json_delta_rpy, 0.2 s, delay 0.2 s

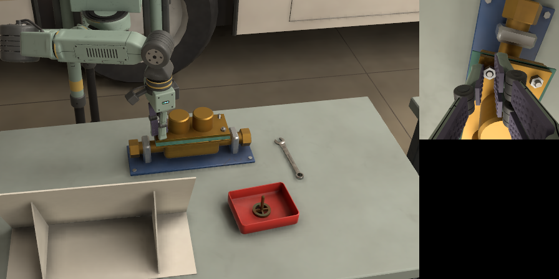R 595 170 121, 0 0 -100, -92 -39 -1, 11. Base. Camera 1814 242 1130, -76 3 -65, 2 100 3

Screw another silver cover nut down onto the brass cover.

{"arm": {"position": {"x": 0.3, "y": -0.3, "z": -0.3}, "grip": 0.22}}
